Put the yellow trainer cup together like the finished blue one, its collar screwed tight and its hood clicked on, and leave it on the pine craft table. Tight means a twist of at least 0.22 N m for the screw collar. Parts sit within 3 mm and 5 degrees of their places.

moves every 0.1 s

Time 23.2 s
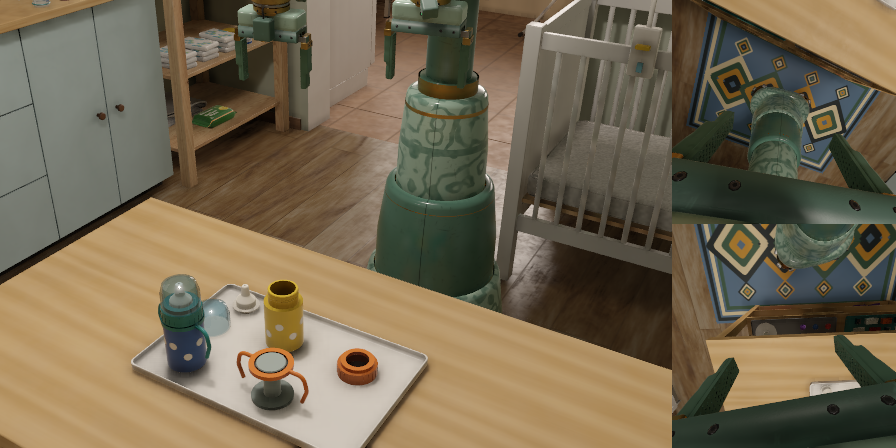C530 R472623592500600500593500464110e504574656 L537612561500600500407500535110e598570599

R500501500 L500501500
R500502500 L500502500
R500506500e501504500 L500506500e499505500
R500510500e501510500 L500511500e499510501
R500515501e501515500 L500515500e499515501
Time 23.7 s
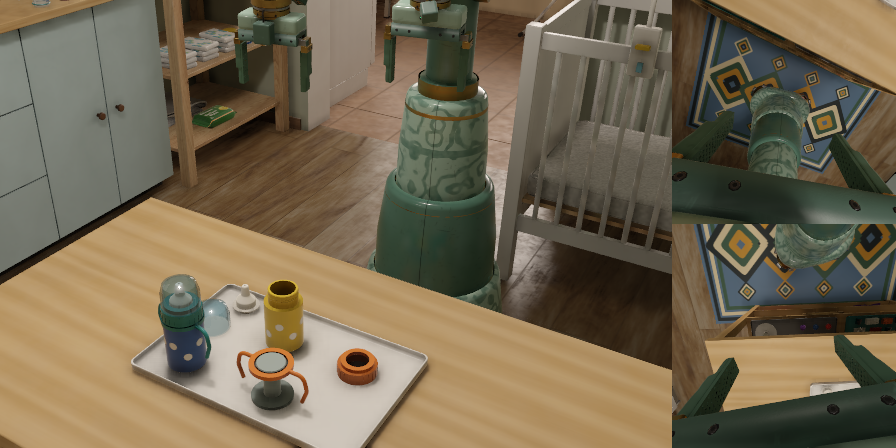C530 R472626592500600500593500464110e503576656 L537614561500600500406500535110e598572599

R500519501e501518500 L500518500e499519501
R500523500e501521500 L500523500e500521500
R500526500e499522500 L500527500e501522499
R500527500e499522501 L500527500e501522499
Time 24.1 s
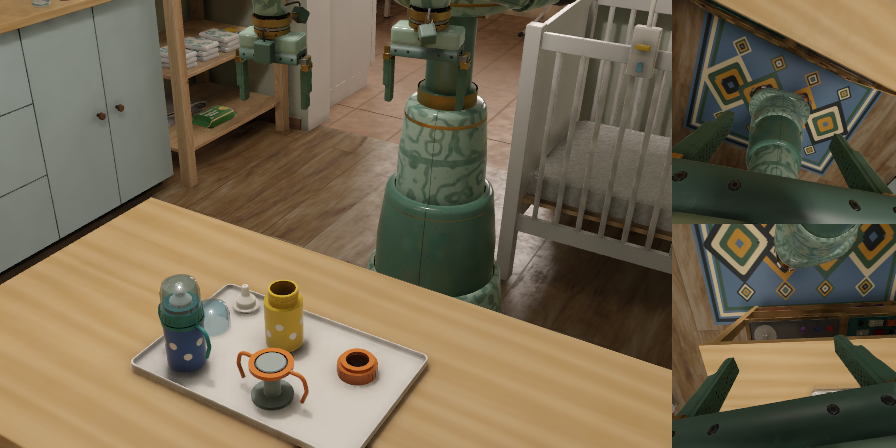C530 R472635592500600500593500464110e503584657 L537623561500600500406500535110e598580599

R501526500e500522501 L501525500e501522500
R501523500e501521500 L501523501e500522500
R500522501e501521500 L500523501e500521500
R500523500e500521500 L500523500e499521500
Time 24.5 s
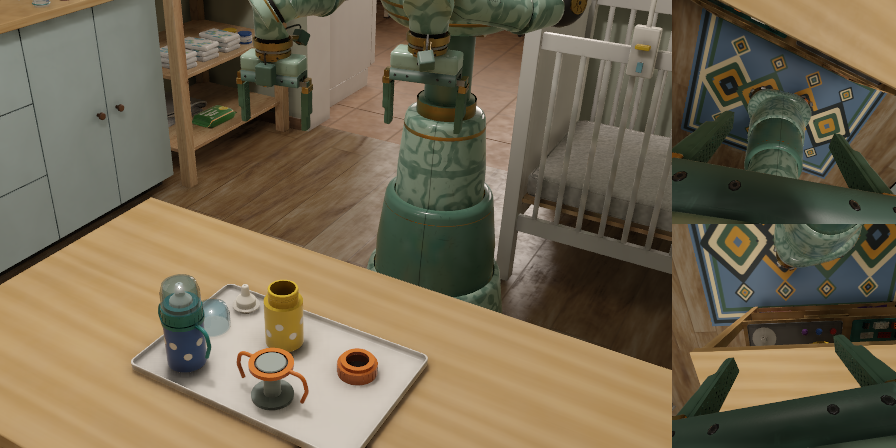C530 R472645592500600500593500464110e503593657 L538633562500600500406500535110e598589598

R500522500e501521499 L500522500e499521501
R500522500e501521499 L500522500e499521501
R500521500e501521499 L500521500e499521500
R500521501e501521499 L500521500e499521500
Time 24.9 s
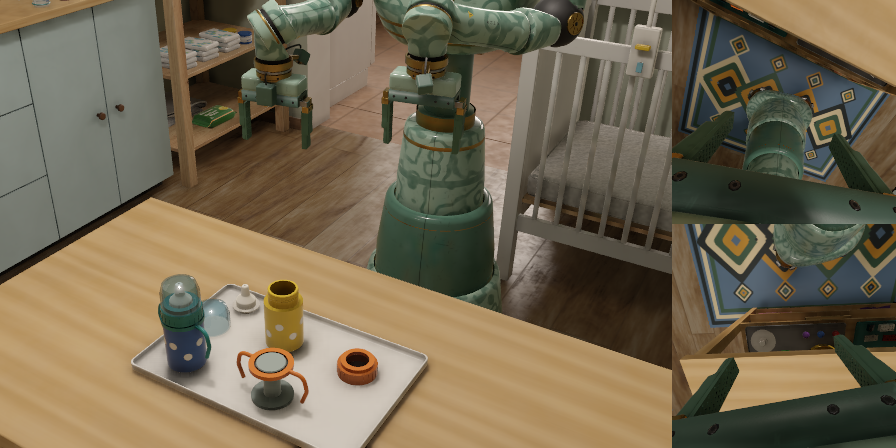C530 R472654592500600500593500464110e503602657 L538642561500600500406500535110e598598598

R500522500e501521500 L500522500e499521500
R500522500e500521500 L500522500e499521500
R500521500e501521499 L500521501e499521500
R500522500e501521499 L500522501e499521500
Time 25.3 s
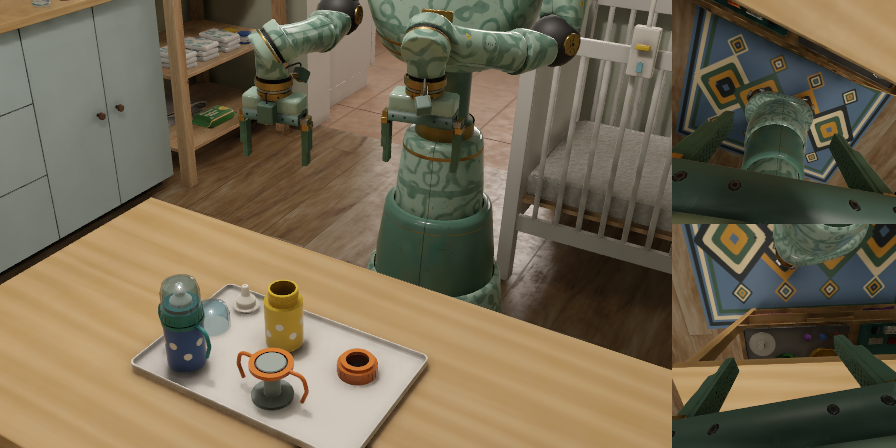C530 R472661592500600500593500464110e503611657 L537650561500600500406500535110e598607598

R501522500e501521499 L500522500e499522501
R500522501e501521499 L500522500e499522500
R500522500e501521499 L500522500e499522500
R500522500e501521499 L500522500e499522500
